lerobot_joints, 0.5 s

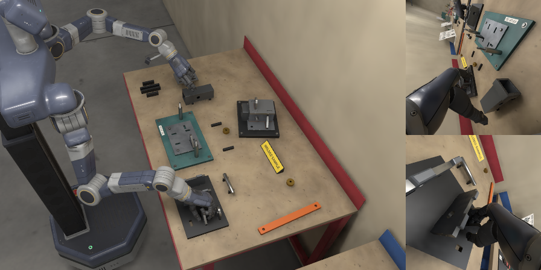R joints 89 23 -49 97 18 -68 -37, 400 -555 31, -5 -42 -90, 99 -11 -1, 18, tips 15 30 125, 23 63 126, 6 63 125, -10 40 66, -22 39 59. L joints 34 80 -91 76 100 -41 -75, 615 47 134, 56 -6 -83, 11 99 0, 96, tips 16 12 123, 24 -106 124, 6 -107 125, -10 -40 66, -21 -39 60. Torso joints 581. Base. Camera 141 -1102 1197, 28 59 -76, 90 -43 0
{"right_j1.pos": 88.8, "right_j2.pos": 23.3, "right_j3.pos": -49.4, "right_j4.pos": 96.5, "right_j5.pos": 18.0, "right_j6.pos": -67.6, "right_j7.pos": -37.3, "right_grip.pos": 19, "right_thumb_x.pos": 15.1, "right_thumb_y.pos": 30.1, "right_thumb_z.pos": 124.7, "right_index_x.pos": 23.5, "right_index_y.pos": 62.6, "right_index_z.pos": 125.8, "right_middle_x.pos": 6.5, "right_middle_y.pos": 63.4, "right_middle_z.pos": 125.4, "right_ring_x.pos": -9.7, "right_ring_y.pos": 40.0, "right_ring_z.pos": 65.7, "right_little_x.pos": -21.5, "right_little_y.pos": 39.4, "right_little_z.pos": 59.0, "left_j1.pos": 33.6, "left_j2.pos": 80.0, "left_j3.pos": -91.1, "left_j4.pos": 76.0, "left_j5.pos": 100.0, "left_j6.pos": -40.6, "left_j7.pos": -74.6, "left_grip.pos": 100, "left_thumb_x.pos": 15.6, "left_thumb_y.pos": 12.0, "left_thumb_z.pos": 123.0, "left_index_x.pos": 23.8, "left_index_y.pos": -105.7, "left_index_z.pos": 124.1, "left_middle_x.pos": 6.4, "left_middle_y.pos": -106.7, "left_middle_z.pos": 125.2, "left_ring_x.pos": -10.0, "left_ring_y.pos": -40.1, "left_ring_z.pos": 66.2, "left_little_x.pos": -20.9, "left_little_y.pos": -38.6, "left_little_z.pos": 60.4, "t1.pos": 581.1, "forward.pos": 0.0, "left.pos": 0.0, "turn_left.pos": 0.0}

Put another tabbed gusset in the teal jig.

{"right_j1.pos": 88.8, "right_j2.pos": 23.4, "right_j3.pos": -49.4, "right_j4.pos": 96.4, "right_j5.pos": 18.1, "right_j6.pos": -67.7, "right_j7.pos": -37.3, "right_grip.pos": 0, "right_thumb_x.pos": 15.1, "right_thumb_y.pos": 39.5, "right_thumb_z.pos": 124.8, "right_index_x.pos": 23.5, "right_index_y.pos": 52.4, "right_index_z.pos": 126.0, "right_middle_x.pos": 6.5, "right_middle_y.pos": 55.4, "right_middle_z.pos": 125.5, "right_ring_x.pos": -9.7, "right_ring_y.pos": 40.0, "right_ring_z.pos": 65.7, "right_little_x.pos": -21.3, "right_little_y.pos": 39.3, "right_little_z.pos": 58.4, "left_j1.pos": 33.6, "left_j2.pos": 80.0, "left_j3.pos": -91.1, "left_j4.pos": 75.9, "left_j5.pos": 100.0, "left_j6.pos": -40.6, "left_j7.pos": -74.6, "left_grip.pos": 100, "left_thumb_x.pos": 15.4, "left_thumb_y.pos": 12.3, "left_thumb_z.pos": 123.5, "left_index_x.pos": 23.3, "left_index_y.pos": -105.3, "left_index_z.pos": 124.7, "left_middle_x.pos": 6.7, "left_middle_y.pos": -106.1, "left_middle_z.pos": 125.4, "left_ring_x.pos": -10.3, "left_ring_y.pos": -40.2, "left_ring_z.pos": 66.0, "left_little_x.pos": -20.6, "left_little_y.pos": -38.6, "left_little_z.pos": 60.2, "t1.pos": 580.9, "forward.pos": 0.0, "left.pos": 0.0, "turn_left.pos": 0.0}
